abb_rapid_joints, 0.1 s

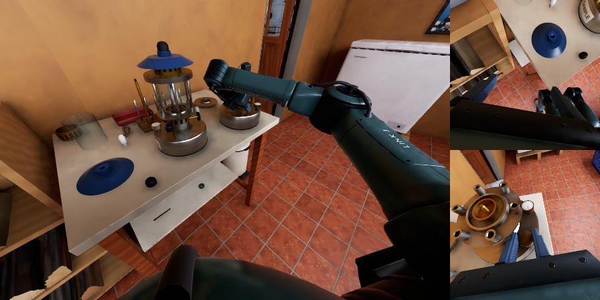R joints 94 21 -86 71 -134 105 95, 639 -223 94, 42 -58 -70, -81 -59 0, 29. L joints 140 99 -100 130 -77 101 19, 320 379 147, 41 -11 -91, -26 -97 0, 110. Torso joints 209. Base. Camera 112 -20 347, 75 -18 -64, -23 -97 0
T_ROB_R: MoveAbsJ [93.9,20.7,-85.9,71.0,-134.1,104.7,95.1], vmax, fine, tool0;
T_ROB_R: g_MoveTo 28.9;
T_ROB_L: MoveAbsJ [140.1,99.1,-99.9,129.8,-77.5,101.2,19.4], vmax, fine, tool0;
T_ROB_L: g_MoveTo 110.0;
Set_torso [208.9];
Set_base [0.0,0.0,0.0];

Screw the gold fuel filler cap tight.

T_ROB_R: MoveAbsJ [93.8,20.8,-85.5,70.9,-133.6,104.8,95.1], vmax, fine, tool0;
T_ROB_R: g_MoveTo 38.9;
T_ROB_L: MoveAbsJ [140.1,99.1,-99.9,129.7,-77.5,101.2,19.3], vmax, fine, tool0;
Set_base [0.2,-0.1,0.0];
